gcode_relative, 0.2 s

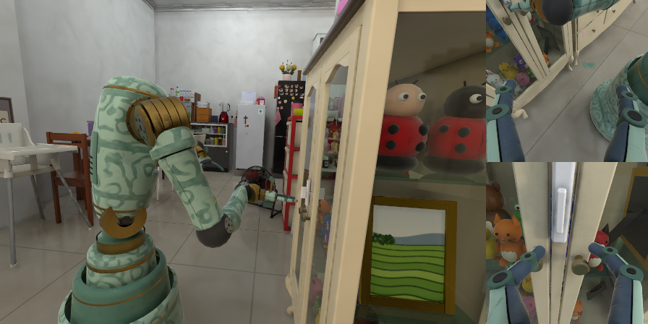R 489 -207 734, 70 -70 -8, -69 -71 16, 38, tips 0 -24 96, 0 24 97. L 362 121 778, -3 -86 -51, -98 12 -14, 83, tips 0 50 96, 0 -49 97. Camera -98 -650 978, 62 77 -17, 78 -62 4

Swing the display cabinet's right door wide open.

T1 G91 G1 X-4.6 Y-3.4 Z-12.3 A-2.5 B7.0 C0.2 S38.2
